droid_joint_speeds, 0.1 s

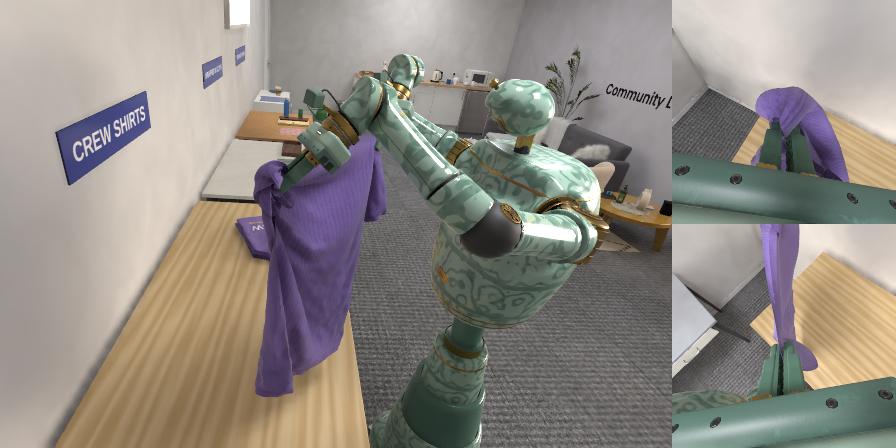R joints 116 39 -69 115 134 -99 66, 378 -65 1521, 41 46 -79, 74 -67 -1, 3. L joints 103 25 -66 76 91 -116 89, 627 195 1522, 73 14 -67, 17 -98 -2, 7. Torso joints 555. Base. Camera 680 826 1781, -22 -86 -46, -98 19 9

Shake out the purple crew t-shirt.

[0.02, -0.03, -0.01, 0.00, 0.00, 0.00, 0.03, 1.00, 0.00, 0.03, 0.03, 0.00, 0.04, 0.01, -0.04, 0.95, 0.000, 0.000, 0.000, 0.00]
